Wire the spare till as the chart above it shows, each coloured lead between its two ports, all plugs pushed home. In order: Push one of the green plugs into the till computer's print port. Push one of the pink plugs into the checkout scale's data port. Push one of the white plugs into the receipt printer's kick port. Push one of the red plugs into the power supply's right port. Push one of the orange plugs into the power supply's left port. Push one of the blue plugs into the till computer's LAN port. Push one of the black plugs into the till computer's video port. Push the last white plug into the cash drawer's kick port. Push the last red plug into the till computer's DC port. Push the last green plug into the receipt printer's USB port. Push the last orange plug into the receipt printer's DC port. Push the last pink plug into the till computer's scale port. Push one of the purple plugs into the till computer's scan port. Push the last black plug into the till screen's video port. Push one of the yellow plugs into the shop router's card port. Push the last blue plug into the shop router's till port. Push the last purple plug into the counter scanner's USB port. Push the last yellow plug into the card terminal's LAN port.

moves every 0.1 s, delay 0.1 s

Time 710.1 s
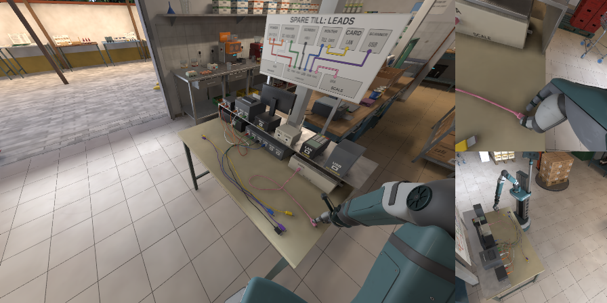C542 R609684328456588517589541522007t515531625i515562625m506544574e582551272 E532542

R500503500
R500503500
hold
R499501500
R498501499501501500500
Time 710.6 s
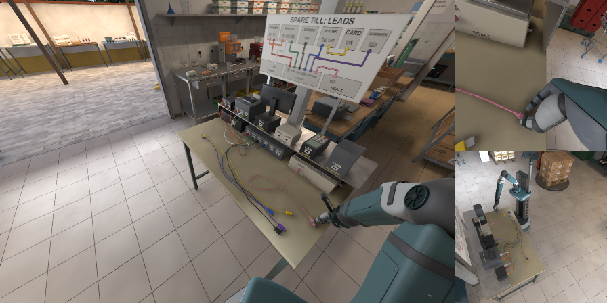C542 R608686328456588516589541522007t515531625i515562625m506544574e582552273 E532542

R497502499503501499500
R496502499504501498500
R496501498504501498500
R497501498504502499500t501502499
R497501498504502499500
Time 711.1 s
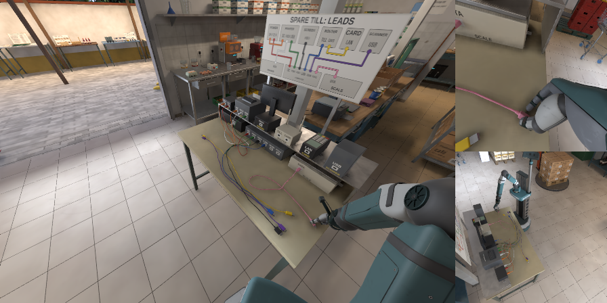C542 R607686327458588522590537522008t515530625i515562625m506544574e581551273 E532542

R497501498504501498500
R498501499505501498500t500502499
R498501499505502498500
R498501499505502498500t500502500
R498501499
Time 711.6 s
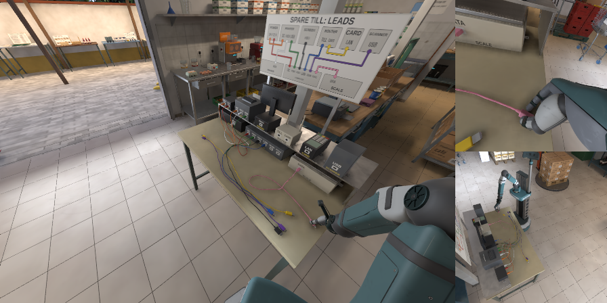C542 R605686327462587530592533522006t515532624i515562625m506544574e581551273 E532542

R499501500501500499500
hold
hold
hold
Rt499500500i501495500
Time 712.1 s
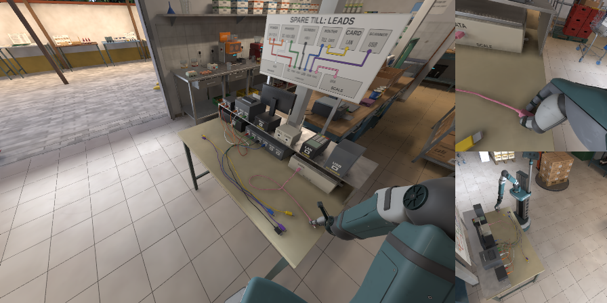C542 R605687327463587532592531523006t515532624i515562625m506544574e581551273 E532542

hold
Rt500501500i500499500
Rt501506499i500498499m500500498
Ri500499499m500500497
Rt501507499i500497499
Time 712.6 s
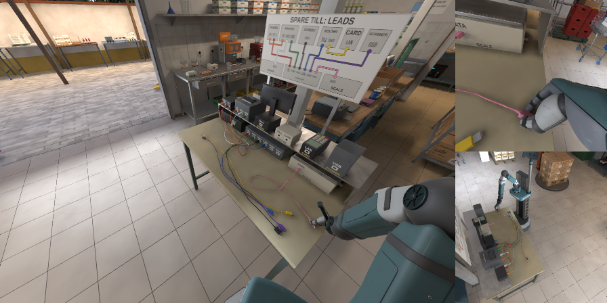C542 R605687327463587532592531523006t515531625i516560626m506544573e581551273 E532542

R500501499503501499500i500496499m500500497
R498502498509502496500t500505499m500500497
R497503497512502494500
R497503497510499493500
R497503498507496492500
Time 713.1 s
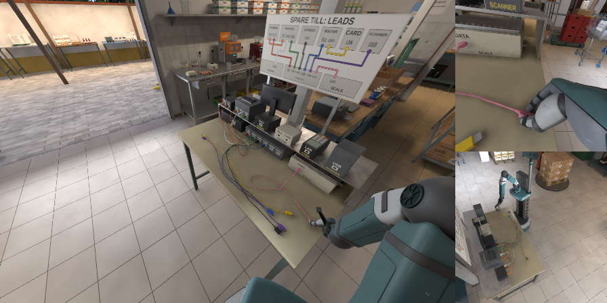C542 R605687327469585543594522524005t516532625i516560625m506544569e581552274 E532542

R497502499505494492500
R497502500504494492500
R497502500503493492500
R497502500501492491500
R497501501498491492500
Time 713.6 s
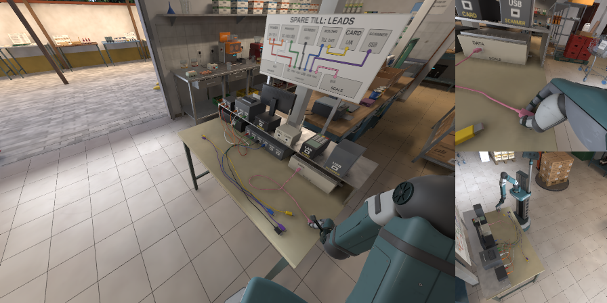C542 R603687326477585546593506536005t515532625i516560625m506544569e583555277 E532542

R498501501498493494500
R499501501499496497500
hold
hold
hold
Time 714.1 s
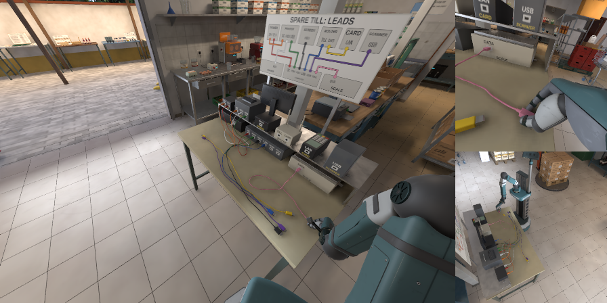C542 R603687326479588543590500543005t516532625i515560626m506544569e583555278 E532542

hold
Rt500502499i500498499
Rt501500500i500499500
Rt500498500i500502500
Rt500495500i500504500
Rt500495500i500505500
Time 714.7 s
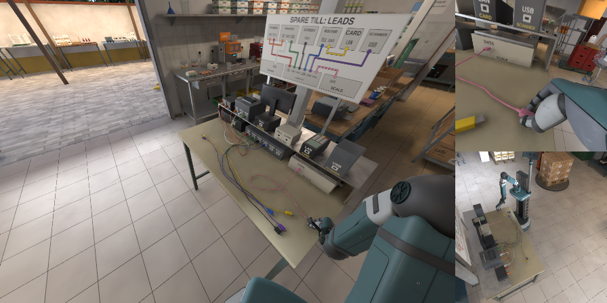C542 R603688326479588543590500543006t516532625i515561626m506544569e583555278 E532542

R500501500
Rt499496500i499504500
hold
Rt499497500i499503500
R500502500
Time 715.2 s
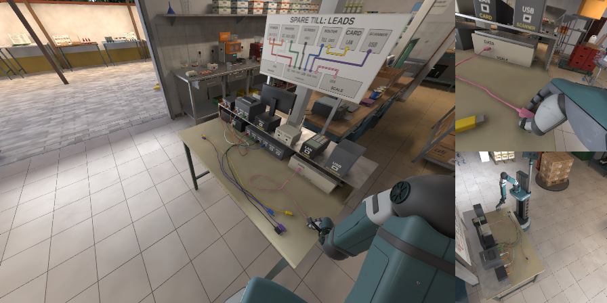C542 R603688326479588543590500543013t516527624i515566625m506544569e583556278 E532542

Rt499499500i500501500m500500506
Rt499505499i500496499m500500505
Rt500510498i502490498m500500501
Rt500517496i502484496m500500497
R500501500t500516496i502486496
Rt499507498i500494498m500500497
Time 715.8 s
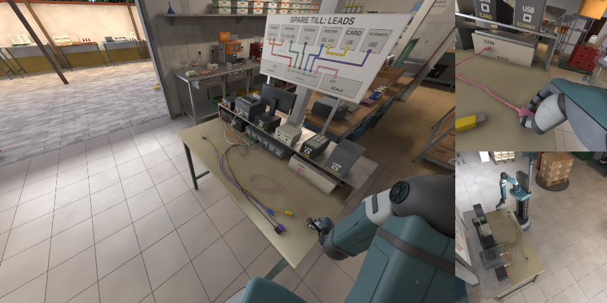C542 R603688326479588543590500543004t517533623i516560624m507544571e583556278 E532542

Rt499500500i499500500m500500497
Rt499498500i500501500m500500497
Rt499498501i500502501
Rt499500500i500501500
Rt500501500i500499500m500500501
R501500500t500499500i500501500
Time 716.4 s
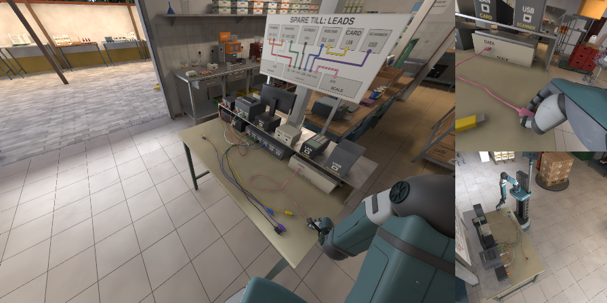C542 R603688326479588543590500544006t516532624i516562625m507544567e583556278 E532542

Rt500497500i500502500
Rm500500501
hold
R500500500
hold
hold
